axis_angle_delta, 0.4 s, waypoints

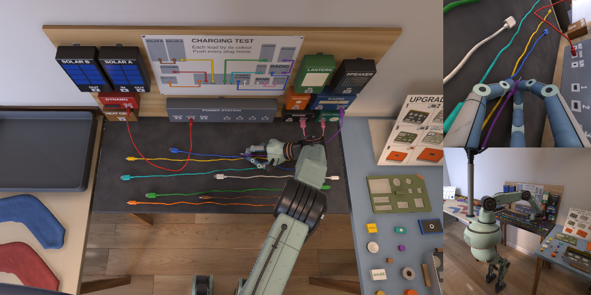R 570 -39 780, 7 81 -58, 89 21 40, 8, tips 0 -14 146, 8 5 144, -10 8 146. Base. Camera 172 38 1877, 35 3 -94, 10 -100 1

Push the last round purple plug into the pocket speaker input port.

position: 1.3 -0.1 0.0; rotation: 0.00 0.01 -1.00 5.4; gripper: 0.0; thumb: 0.0 0.9 -0.4; index: -0.8 -0.4 -0.4; middle: 1.0 -0.8 -0.5
